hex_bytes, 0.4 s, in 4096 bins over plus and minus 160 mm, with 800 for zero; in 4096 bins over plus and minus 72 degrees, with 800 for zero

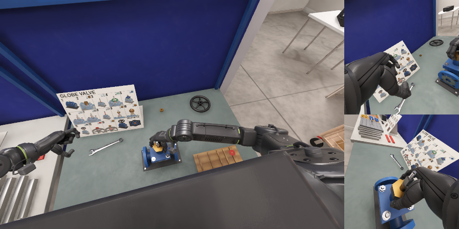R -67 614 189, -15 94 -30, -88 2 47, 58, tips 13 4 105, 20 75 106, 5 74 106, -9 34 56, -18 33 50. L -364 476 161, 39 92 9, -11 14 -98, 25, tips 13 -13 90, 13 -66 91, 6 -36 62, -8 -33 56, -18 -33 50. Base. Head -13 58. Camera 797, 0 85 53, 100 0 0

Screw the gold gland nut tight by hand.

7F88077FB9CE7F43326C28008418008007AD8008007C18008008008008008008007F78067FE800800800AEA800800800800800800800800800800800800800800800800800800800800
